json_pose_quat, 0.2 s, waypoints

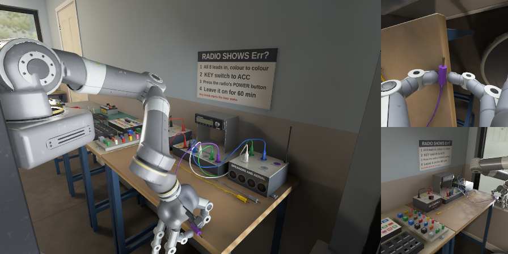R 199 -362 857, 34 -27 -90, -71 55 -43, 15, tips 0 -23 159, 30 123 159, 0 15 161, -30 122 159. Base. Camera -263 -508 1323, 90 32 -29, 34 -94 1
{"arm": {"position": [0.199, -0.362, 0.857], "rotation": [0.095, -0.428, 0.876, -0.200], "gripper": 0.015, "thumb": [0.000, -0.023, 0.159], "index": [0.030, 0.123, 0.159], "middle": [0.000, 0.015, 0.161], "ring": [-0.030, 0.122, 0.159]}, "base": [0.000, 0.000, 0.000]}

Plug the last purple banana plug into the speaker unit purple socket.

{"arm": {"position": [0.199, -0.360, 0.859], "rotation": [0.095, -0.429, 0.877, -0.197], "gripper": 0.009, "thumb": [0.000, -0.018, 0.158], "index": [0.030, 0.125, 0.157], "ring": [-0.030, 0.125, 0.157]}}
